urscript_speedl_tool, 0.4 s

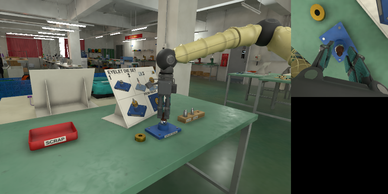R 88 242 653, 1 100 -1, 21 1 98, 41. Base. Camera 334, 1 26 97, 100 -3 0

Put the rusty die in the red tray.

speedl(in_tool([-0.001, 0.002, 0.029, -0.01, 0.01, 0.03]), a=5)
rq_move(163)
set_base([0.000, 0.000, 0.000])
